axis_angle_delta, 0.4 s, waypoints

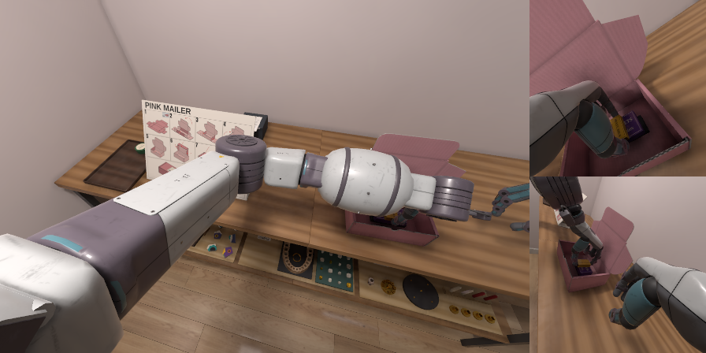R 599 -545 149, 6 19 -98, 70 69 18, 28, tips 21 34 153, 30 82 155, 6 82 155. L 618 -298 59, 0 0 -100, -100 -5 0, 35, tips 21 -20 153, 22 -93 154, 9 -56 79. Base. Head 14 49. Camera 165 19 636, 64 16 -75, 25 -97 0

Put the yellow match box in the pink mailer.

right position: 0.0 0.0 0.0; gripper: 2.8; thumb: 0.0 -0.1 0.0; index: 0.0 0.0 0.0; middle: 0.0 0.1 0.0
left position: -0.4 2.4 4.1; rotation: -0.34 0.94 0.03 0.1; gripper: 4.0; thumb: 0.0 0.5 0.0; index: 0.0 -0.5 0.0; middle: 0.0 0.0 0.1
base: 0.0 0.0 0.0
